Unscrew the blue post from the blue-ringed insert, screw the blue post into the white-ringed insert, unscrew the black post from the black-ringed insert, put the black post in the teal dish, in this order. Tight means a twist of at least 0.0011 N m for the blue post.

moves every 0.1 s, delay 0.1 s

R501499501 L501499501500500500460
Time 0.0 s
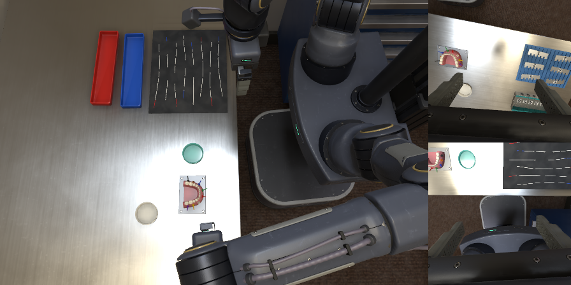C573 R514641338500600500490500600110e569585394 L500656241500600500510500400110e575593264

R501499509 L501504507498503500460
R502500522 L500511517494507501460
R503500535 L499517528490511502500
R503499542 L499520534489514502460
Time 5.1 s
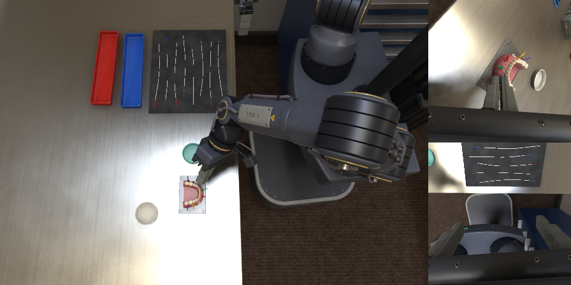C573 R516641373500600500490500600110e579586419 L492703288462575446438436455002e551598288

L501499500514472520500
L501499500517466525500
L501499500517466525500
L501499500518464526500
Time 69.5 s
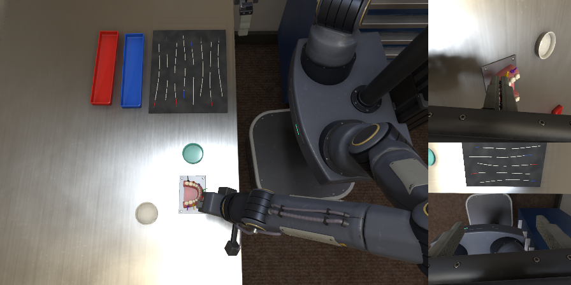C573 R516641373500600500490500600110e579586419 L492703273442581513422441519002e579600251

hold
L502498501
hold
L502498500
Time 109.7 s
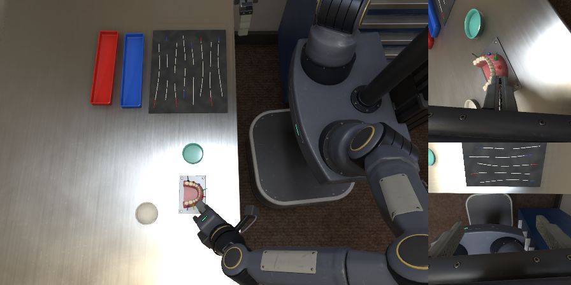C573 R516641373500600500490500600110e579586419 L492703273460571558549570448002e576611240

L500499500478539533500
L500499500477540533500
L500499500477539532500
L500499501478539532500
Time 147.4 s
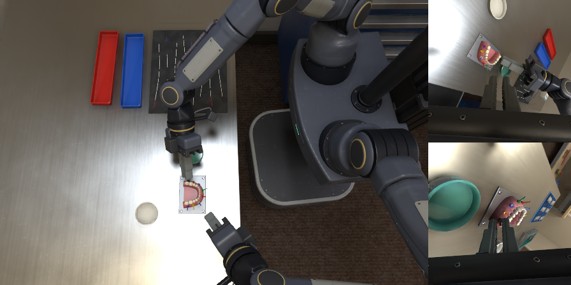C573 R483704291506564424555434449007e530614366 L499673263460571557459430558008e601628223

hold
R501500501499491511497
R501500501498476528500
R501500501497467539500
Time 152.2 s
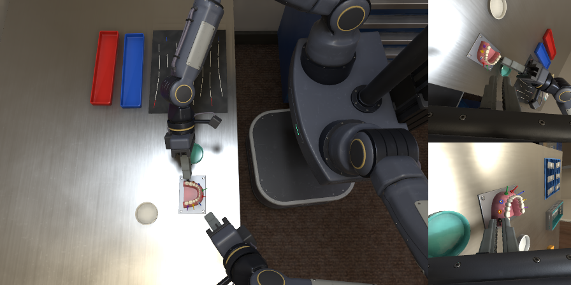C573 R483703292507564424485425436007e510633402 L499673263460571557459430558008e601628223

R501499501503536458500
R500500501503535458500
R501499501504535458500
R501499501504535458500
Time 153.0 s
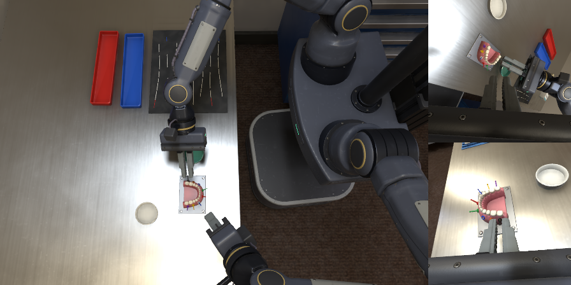C573 R484703292506564423403520509007e516623392 L499673263460571557459430558008e601628223

R501499500503536458500
R501499501503535459500
R501499501503535459500
R500500501504536457500
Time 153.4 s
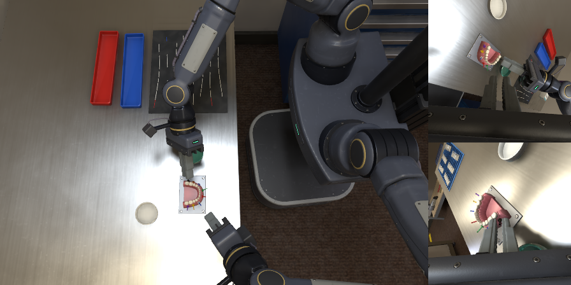C573 R484703292506564423449568553007e519618386 L499673263460571557459430558008e601628223

R501500501504536457500
R501500500503536457500
R501499500503535458500
R501500501503536458500
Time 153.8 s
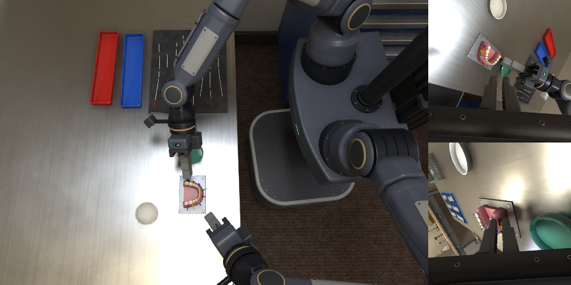C573 R484703291506564424529572563007e523616380 L499673263460571557459430558008e601628223

R501499501504535458500e509496484
R501499501503535458500
R501499500503536458500
R501500501504535459500
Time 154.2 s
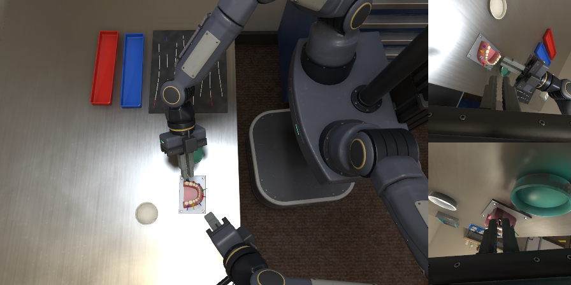C573 R484703291506564424590530532007e526614374 L499673263460571557459430558008e601628223

R501500501504535458500
R501499501503535458500
R501499501503536458500
R501500501504535458500e507500487
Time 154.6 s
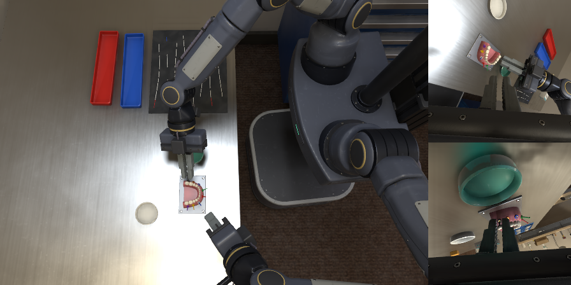C573 R484703291506564424593469481007e529613369 L499673263460571557459430558008e601628223

R501500500503529466500
R501499500501516482500
hold
hold
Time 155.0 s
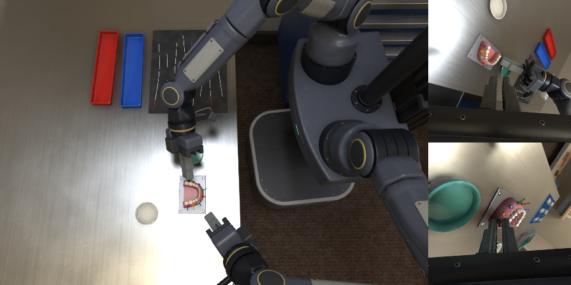C573 R484704291506564424556434449007e531613366 L499673263460571557459430558008e601628223

hold
R501499501500500500497
hold
hold
hold
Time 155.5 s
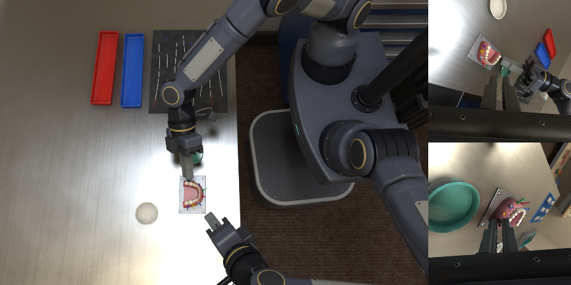C573 R484703291506564424555434449005e531613366 L499673263460571557459430558008e601628223

R500499501500500500497
hold
R501499501499493508500
R501499501498479525500
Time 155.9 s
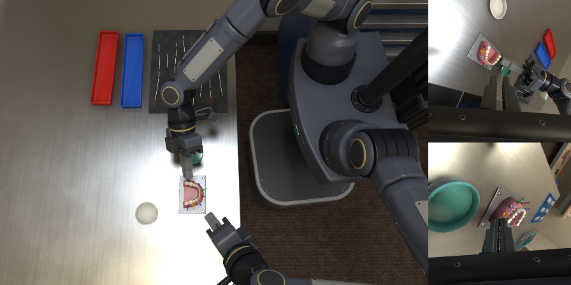C573 R484703291506564424556434449002e531613366 L499673263460571557459430558008e601628223

R501499501497469538500
R501499501496465541500
R501499501496464541500
R501499501496464542500e495502508
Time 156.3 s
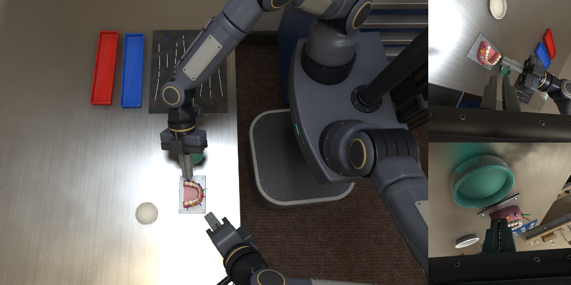C573 R484704291506565424596476488002e529613369 L499673263460571557459430558008e601628223

R501499501496465542500
R501499501496465542500
R501499501496464543500
R501499501496464542500
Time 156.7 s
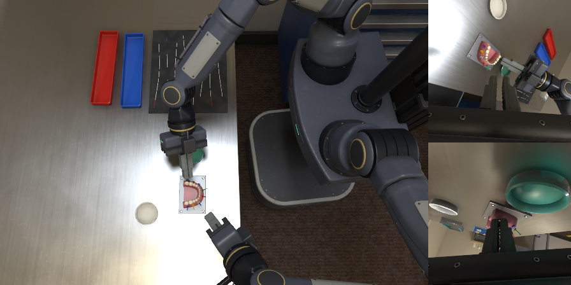C573 R483704291506564424585537537002e526614373 L499673263460571557459430558008e601628223

R501499501497464542500
R501499501497465542500
R501499501496464543500
R501499501496464542500
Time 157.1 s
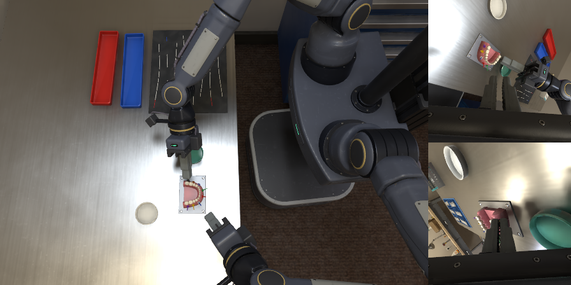C573 R483703291505564424520574564002e523616379 L499673263460571557459430558008e601628223

R501499502496464542500e493506511
R501499502497464543500
R501499502497465542500
R501499502497464542500
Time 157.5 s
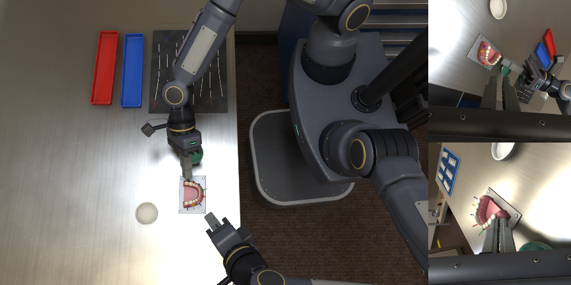C573 R483703291506564424441564549002e520618385 L499673263460571557459430558008e601628223

R501499502497465541500
R501499502496465542500
R501499502496464543500
R501499502497465541500
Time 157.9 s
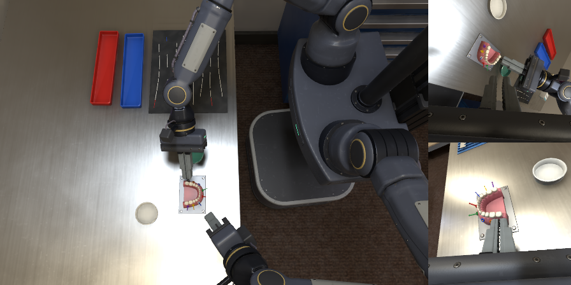C573 R483703291506564423401513503002e516622391 L499673263460571557459430558008e601628223

R500499502497464542500
R500499502496464542500
R500499502496464543500
R500500501496465543500
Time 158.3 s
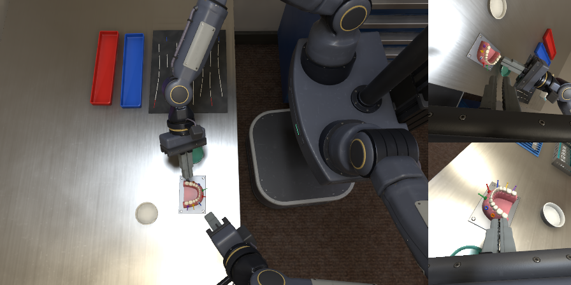C573 R484703291507564424424454454002e513627396 L499673263460571557459430558008e601628223

R500500501496466542500
R500499502496465542500e494513509
R500499502497472534500
R499498502499485518500
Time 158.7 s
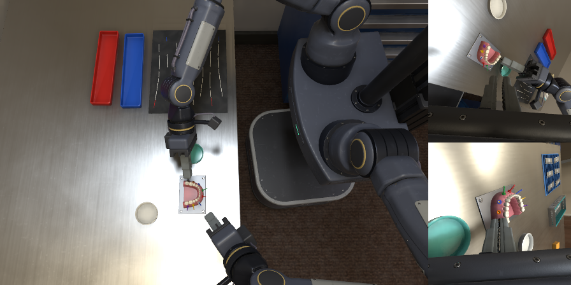C573 R484703292507564424494424435002e510633401 L499673263460571557459430558008e601628223

R499498503
hold
R502499501
hold
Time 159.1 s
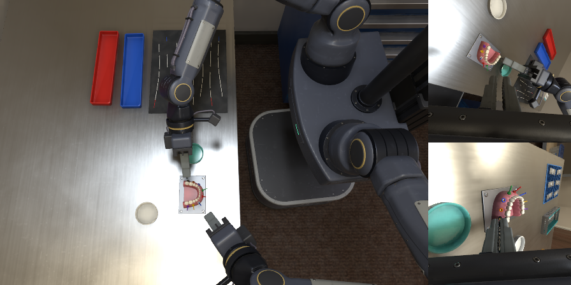C573 R483703292506565424506424436002e510634403 L499673263460571557459430558008e601628223

hold
R501496504
R501493508
R501489513501500500500
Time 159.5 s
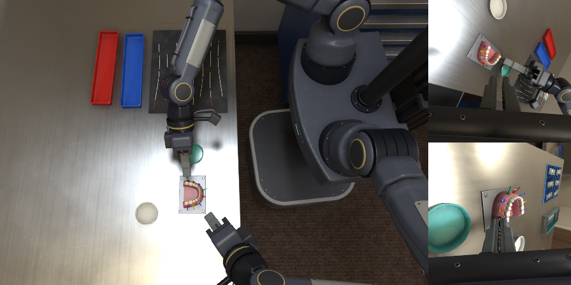C573 R483702293506565424505424436002e510634403 L499673263460571557459430558008e601628223

R502486517503500500500
R503482522506500500500
R506482526509500501500
R509490525512499501500
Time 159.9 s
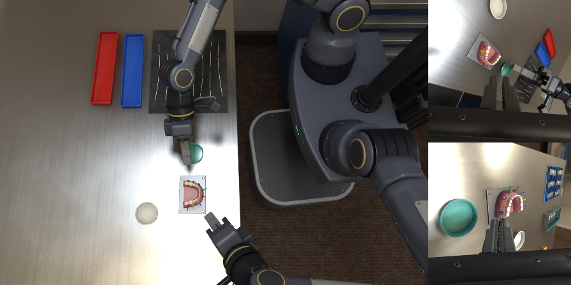C573 R484696301506569428506428431002e513627407 L499673263460571557459430558008e601628223

R510500523514499501500
R507510514512500500500
R504515507508500500500
R502511503
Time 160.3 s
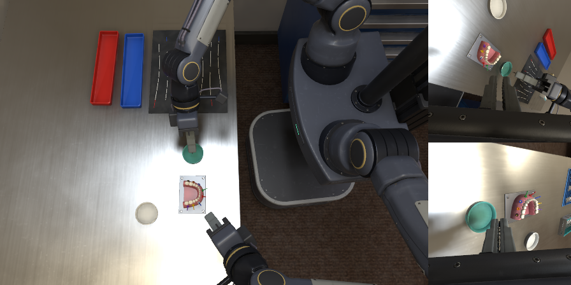C573 R487697308506581441506441420002e519617405 L499673263460571557459430558008e601628223

hold
hold
hold
R501507501
R500513501
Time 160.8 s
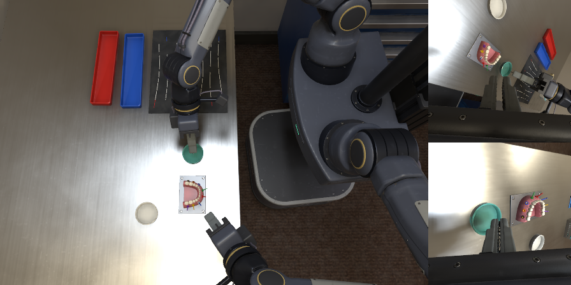C573 R487699308506582443507442419002e519618404 L499673263460571557459430558008e601628223

R499515501
R499512501
R501509501
R501506501
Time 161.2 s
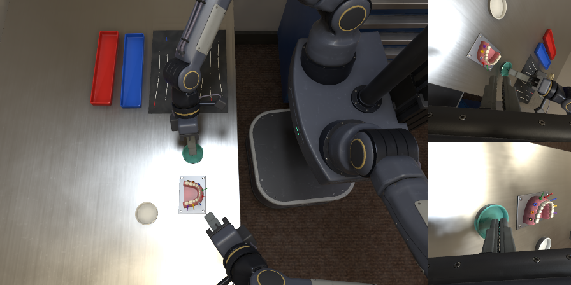C573 R487705308506582443507442419002e517621403 L499673263460571557459430558008e601628223

R501503500
hold
hold
hold
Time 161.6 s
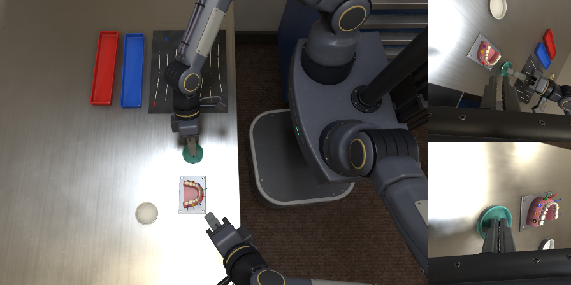C573 R487707308506582443507442419002e516622403 L499673263460571557459430558008e601628223

R501499501500500500510
R501499501500500500507
hold
hold
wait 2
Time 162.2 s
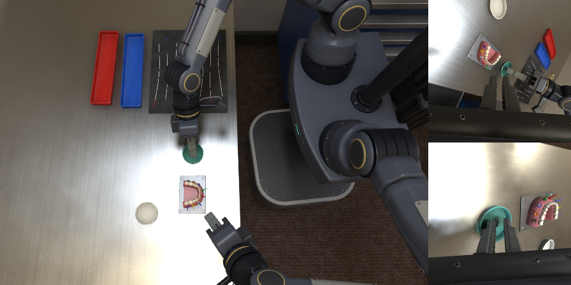C573 R487707308506582443507442418007e516622403 L499673263460571557459430558008e601628223

R501496503
R501489506
R503480509
R505472511
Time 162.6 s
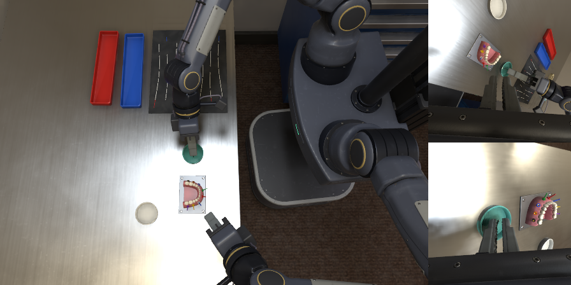C573 R487705309506582443507442418007e517621404 L499673263460571557459430558008e601628223

R508465513
R512458514
R513457514e524475512
R512461512e522479510
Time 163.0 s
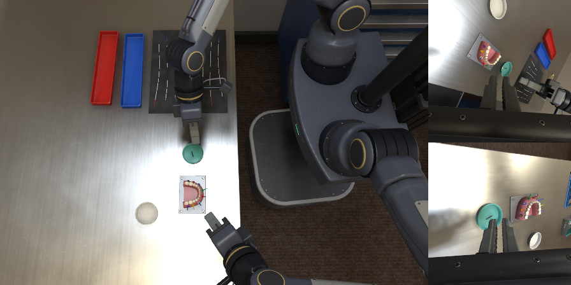C573 R490691314506582443507442419007e524612410 L499673263460571557459430558008e601628223

R508473509
R504487505
hold
hold
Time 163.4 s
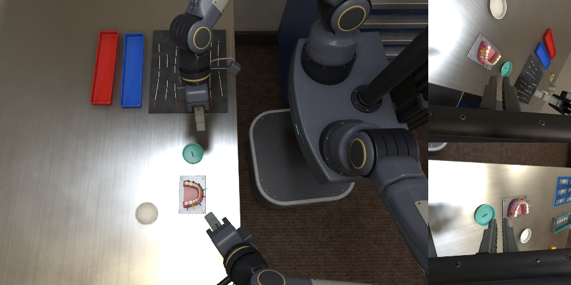C573 R493679318506582443507442418007e531606413 L499673263460571557459430558008e601628223

R501499501
hold
hold
hold
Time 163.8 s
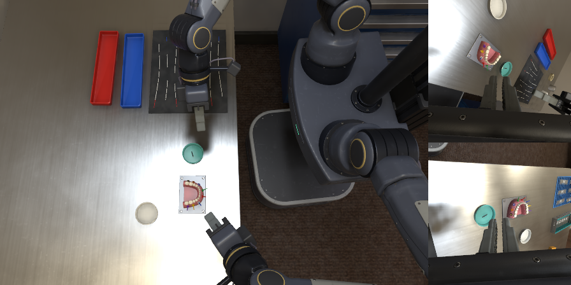C573 R493679318506582443507442418007e531606413 L499673263460571557459430558008e601628223

hold
hold
hold
hold
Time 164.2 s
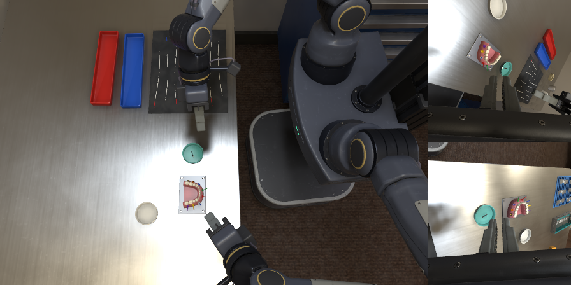C573 R493679318506582443507442419007e531606413 L499673263460571557459430558008e601628223

done
